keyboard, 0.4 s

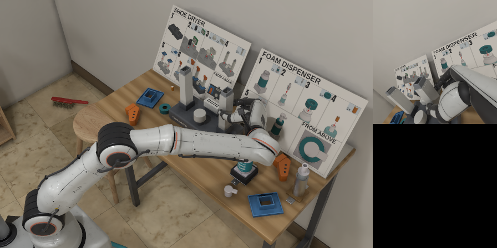R 113 998 1030, -64 44 63, 70 -1 71, 18, tips 23 39 176, 23 94 178, 9 64 89, -14 61 79, -31 60 72. Base. Camera 1966, -2 72 69, 100 3 0

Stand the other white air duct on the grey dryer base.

> f10 x15
